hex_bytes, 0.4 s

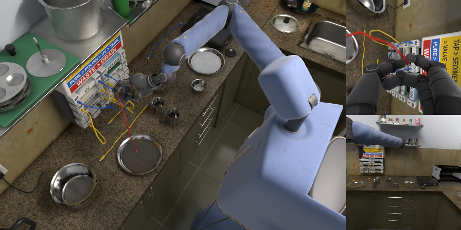R -237 1083 840, -81 57 9, -52 -79 34, 0, tips 0 -6 169, 15 15 176, -15 -25 119. Base. Camera 1502, 0 83 55, 100 0 0

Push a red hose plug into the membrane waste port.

800800800800800800FFF800800800800800800800800800800800800
